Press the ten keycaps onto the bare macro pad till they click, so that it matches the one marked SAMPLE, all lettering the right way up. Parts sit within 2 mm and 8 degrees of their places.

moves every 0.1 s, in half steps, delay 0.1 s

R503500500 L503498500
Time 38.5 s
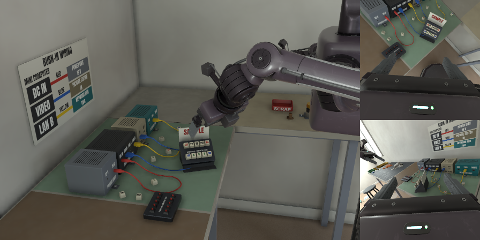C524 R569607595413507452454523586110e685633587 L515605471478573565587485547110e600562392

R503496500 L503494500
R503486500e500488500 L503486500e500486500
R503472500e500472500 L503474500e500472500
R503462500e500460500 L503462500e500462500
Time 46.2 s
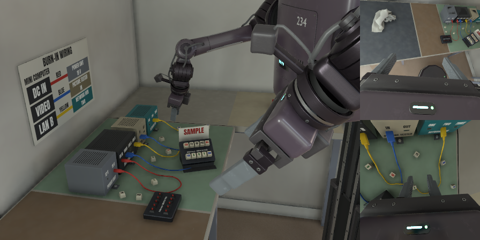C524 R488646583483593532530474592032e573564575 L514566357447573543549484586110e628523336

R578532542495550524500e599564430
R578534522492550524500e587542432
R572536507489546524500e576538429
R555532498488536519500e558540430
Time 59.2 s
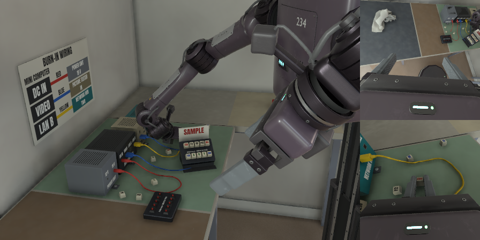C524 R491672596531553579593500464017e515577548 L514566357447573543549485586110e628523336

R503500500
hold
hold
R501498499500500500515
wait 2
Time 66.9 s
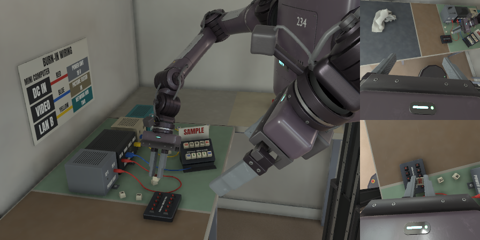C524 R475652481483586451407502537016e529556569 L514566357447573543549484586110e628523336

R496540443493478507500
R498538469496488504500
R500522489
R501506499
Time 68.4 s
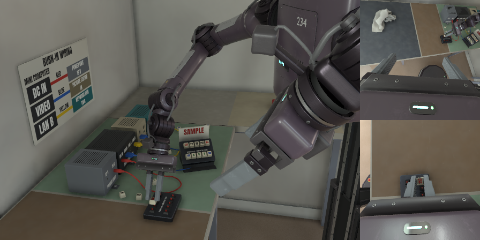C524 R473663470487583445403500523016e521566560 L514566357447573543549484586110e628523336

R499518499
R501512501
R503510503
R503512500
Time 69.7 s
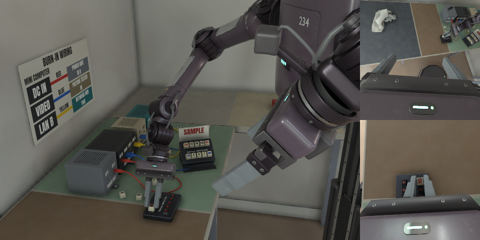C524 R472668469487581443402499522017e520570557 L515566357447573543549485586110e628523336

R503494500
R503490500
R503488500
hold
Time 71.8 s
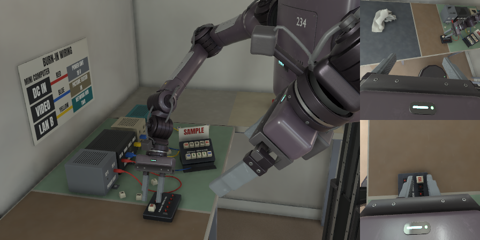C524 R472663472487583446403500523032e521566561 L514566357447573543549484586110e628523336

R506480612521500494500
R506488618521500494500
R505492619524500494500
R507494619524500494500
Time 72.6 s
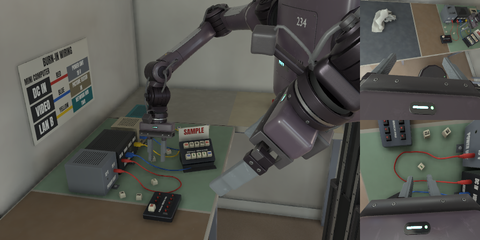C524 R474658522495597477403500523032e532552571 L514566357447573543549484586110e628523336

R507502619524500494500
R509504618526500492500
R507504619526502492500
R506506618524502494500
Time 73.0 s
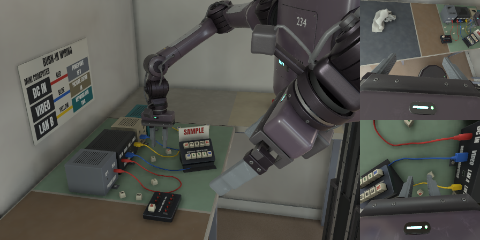C524 R475658548500600496403501524032e534550573 L514566357447573543549485586110e628523336

R506508618526500495500e496496498
R507512616526500495500e490500495
R506512615523500495500e485508492
R508520608521500494500
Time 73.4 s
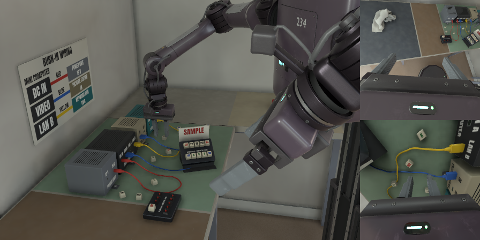C524 R475660574504599514403500525032e533550572 L514566357447573543549484586110e628523336

R507524595521500496500
R505526569516500499500
R503526541510502499500
R502516517
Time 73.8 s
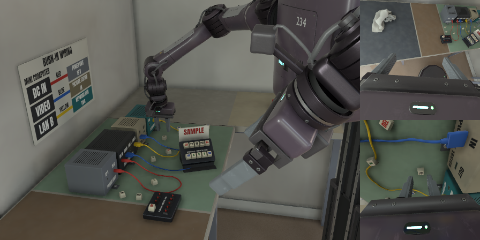C524 R476665595507596528403500525032e530553570 L514566357447573543549485586110e628523336

hold
hold
hold
hold
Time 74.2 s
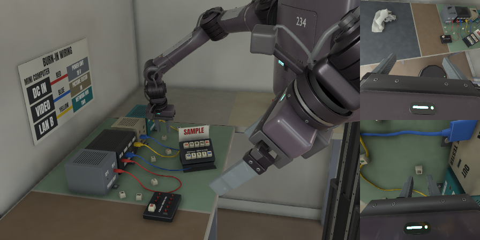C524 R476668597508595530403500526032e528555569 L514566357447573543549485586110e628523336

R503498497
R502498496
hold
hold
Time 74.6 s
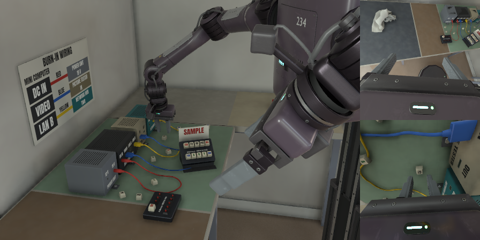C524 R477668597508595530403500526032e528555569 L514566357447573543549485586110e628523336

hold
R504510499500498500500
R503522500
R501526499
R501522499
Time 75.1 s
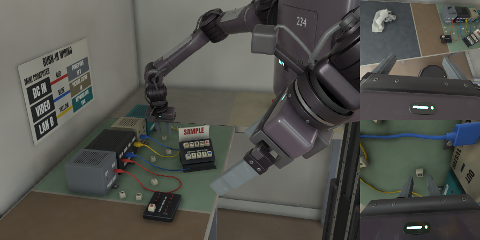C524 R477671597508595530403500525032e528556568 L514566357447573543549485586110e628523336

R501514499
R503506500
R503502500
hold
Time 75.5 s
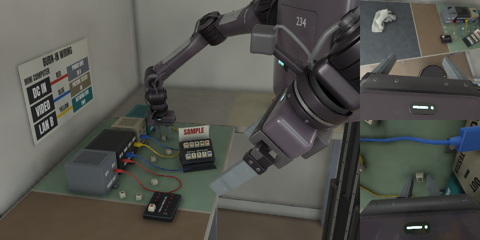C524 R477674597508595530403500525032e526558567 L514566357447573543549485586110e628523336

hold
R501498499500500500468
hold
hold
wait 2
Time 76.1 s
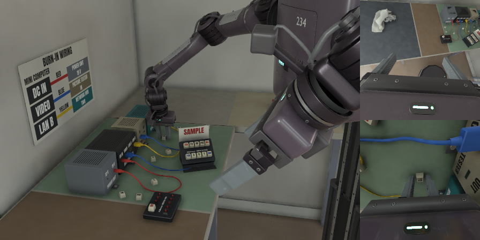C524 R477674597508595530403500525019e526558567 L514566357447573543549485586110e628523336

hold
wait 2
R501486499
R502472496
R501458483501500504500
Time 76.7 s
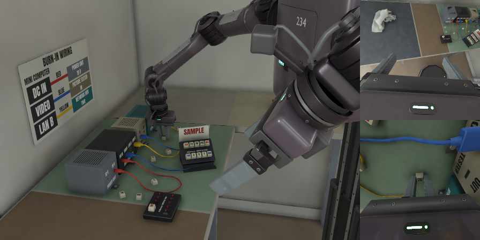C524 R477673597508595530403500525017e526558567 L514566357447573543549485586110e628523336

R503450465503498509500
R502452441502498511500
R500460421502498514500
R499468405501496518500
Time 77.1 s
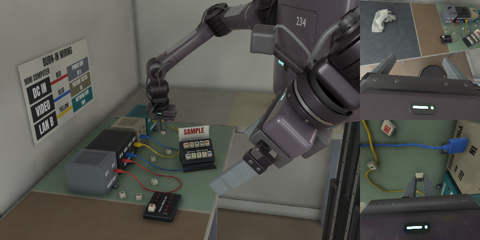C524 R477664589502595531403494524017e533551572 L514566357447573543549485586110e628523336

R499474397501496518500
R498480390498496518500
R497484385495496518500
R498488384495496515500
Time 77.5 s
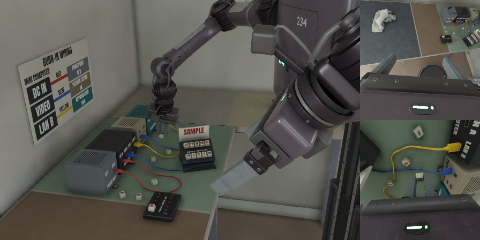C524 R476658567488594531404481521017e537548574 L514566357447573543549484586110e628523336

R498490381493496512500
R498492378491498508500e458516482
R498496381490498504500
R497496382492498500500
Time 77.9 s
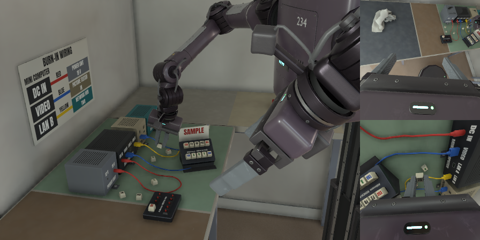C524 R476656541478594526406473520017e532551572 L514566357447573543549485586110e628523336

R500500383493498496500
R499502388495500491500
R498502392496500490500
R498504395498500486500e421524415
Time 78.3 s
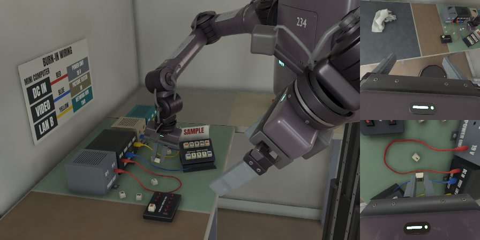C524 R475656518479596521405475520017e519558562 L514566357447573543549484586110e628523336

R499506400502500482500e414504402
R500506407506502480500e416490390
R500508412508502482500e426482383
R500512421509502483500e440482381
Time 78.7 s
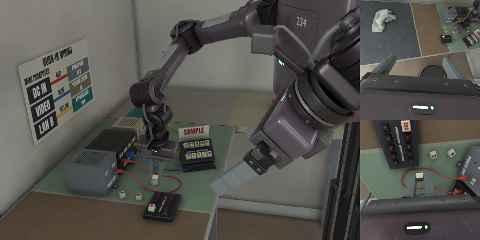C524 R475657493493597522403488521017e501560541 L514566357447573543549485586110e628523336

R499516432509502483500e456488382
R502518449507500488500e473494404
R502518468506500492500e485496429
R500510486
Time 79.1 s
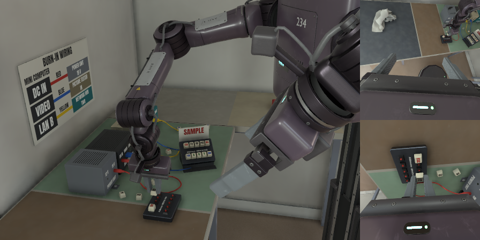C524 R474661478505596529402498522017e491557517 L514566356447573543549484586110e629523336

hold
hold
hold
hold
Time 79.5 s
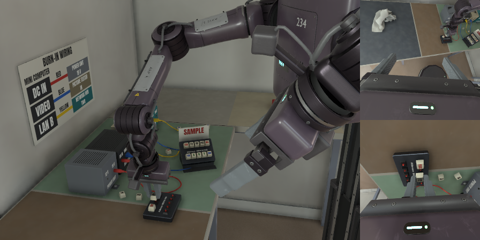C524 R474662476506595530402500522017e491557513 L514566357447573543549484586110e629523336

hold
R501500504
hold
hold
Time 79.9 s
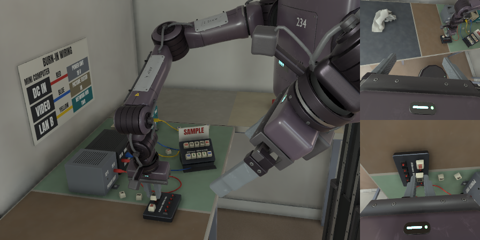C524 R474662476506595530402500522017e491557513 L514566356447573543549484586110e629523336

hold
hold
hold
R500514503500502500500e499498487
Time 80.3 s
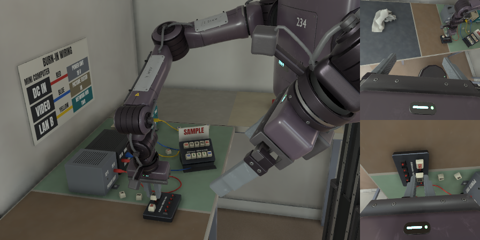C524 R474662476506595530402500522017e491557513 L514566357447573543549484586110e629523336

R500526503e498498480
R500524503e499502484
R500516503 L503498503
R501512501499500499500
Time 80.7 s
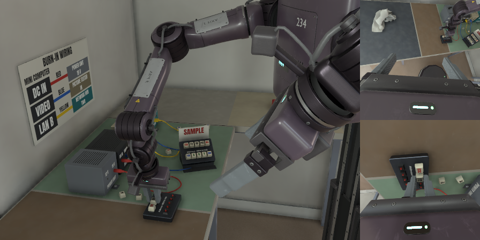C524 R474667476507595530403500523017e490557510 L514566356447573543549484586110e629523336

R503512503
R503512503
R503516503
R503520503
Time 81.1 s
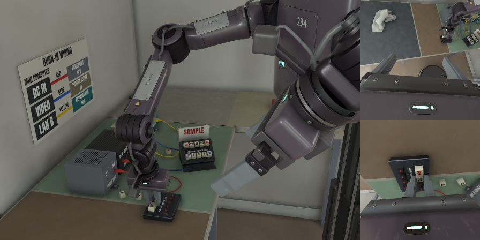C524 R474669476507595530403500523017e491558509 L514566356447573543549484586110e629523336

R503522503
R503524503
hold
R504526504
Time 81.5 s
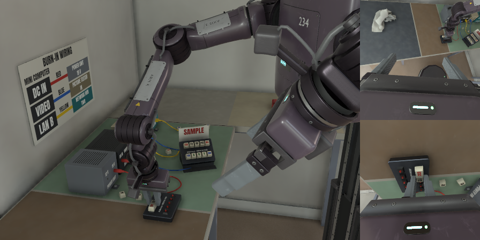C524 R474669476507595530403500523017e491558508 L515566357447573543549484586110e628523336

R504524504
R504514504
R504504504
R503498503
R503494503
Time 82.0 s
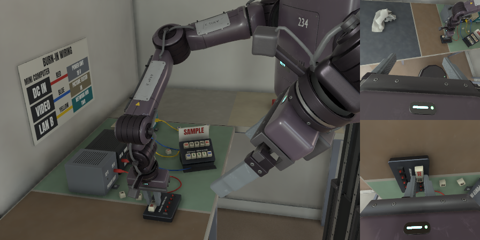C524 R474669476507595530403500523017e491558509 L514566356447573543549484586110e628523336

hold
hold
R504494502
hold
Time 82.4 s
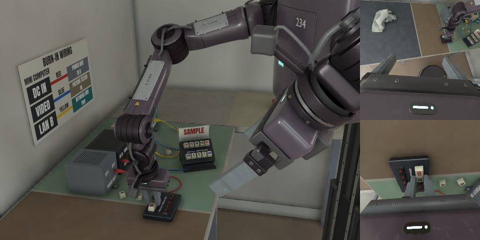C524 R474669476507595530403500523017e491558510 L514566356447573543549484586110e629523336

hold
hold
R501500501
R501502501500500500515
hold
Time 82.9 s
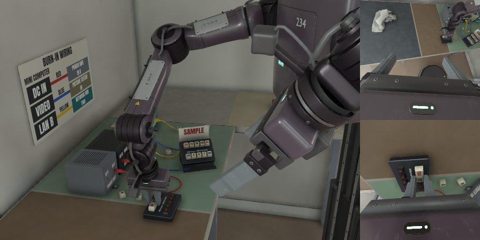C524 R474669476507595530403500523017e491558510 L514566357447573543549484586110e629523336

hold
R503500503
hold
hold
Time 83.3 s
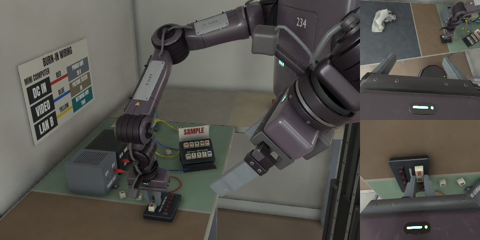C524 R474669476507595530403500523017e491558509 L514566357447573543549484586110e629523336

R501498501
R501484501
R500470503498502504500
R490470510491510517500
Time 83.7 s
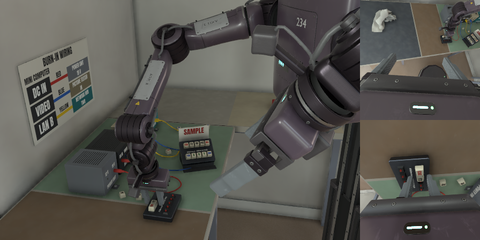C524 R474668476507595530403500523032e491557510 L514566357447573543549484586110e629523336

R480480519479518530500
R469488526472526540500
R462492530466532546500
R454496532462540544500
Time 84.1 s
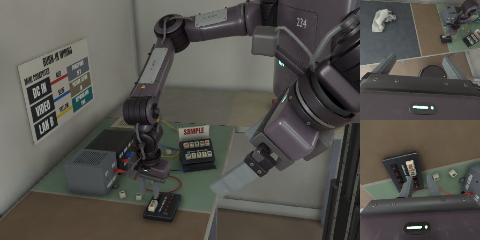C524 R469663479491598517408485536032e493553526 L514566356447573543549484586110e629523336

R446498536462546538500
R441500539459550533500
R439504540457552527500
R445510541454546521500
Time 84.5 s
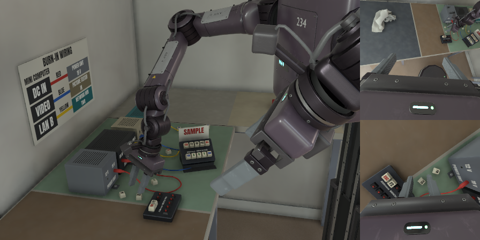C524 R458662486464593497432477570032e503554547 L514566357447573543549484586110e629523336

R452514537456538517500
R465518527463526513500
R478518515473514509500
R490512507486506505500
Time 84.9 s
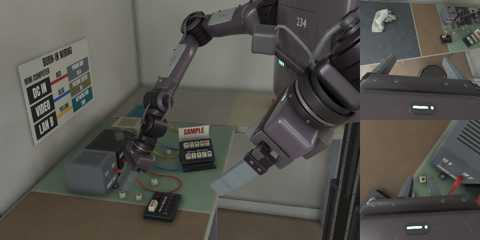C524 R447665494450585481458495591032e513557557 L514566357447573543549484586110e628523336

hold
hold
hold
hold
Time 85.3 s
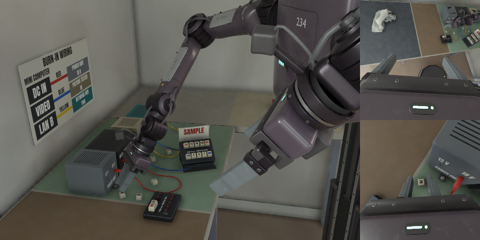C524 R445667495448582477461500592032e514558558 L514566357447573543549484586110e628523336

hold
R501510501
R500522503
R500526503e488510484
R501524501
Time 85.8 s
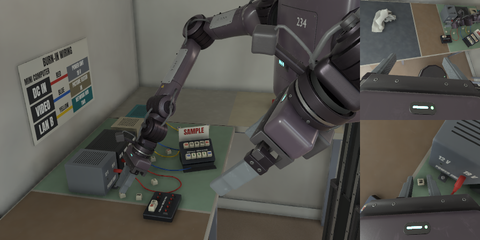C524 R445669495448582478461500592032e513560557 L514566357447573543549484586110e628523336

R501514501
R504508502
R501502501
hold
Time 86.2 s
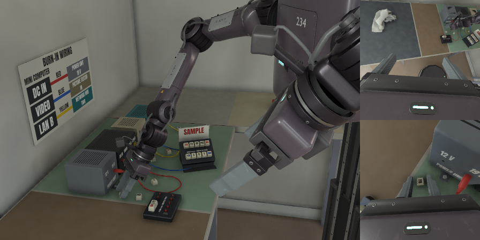C524 R445673495448582477461500592032e512561555 L514566357447573543549484586110e628523336

hold
R503498500500500500468
hold
R501498501
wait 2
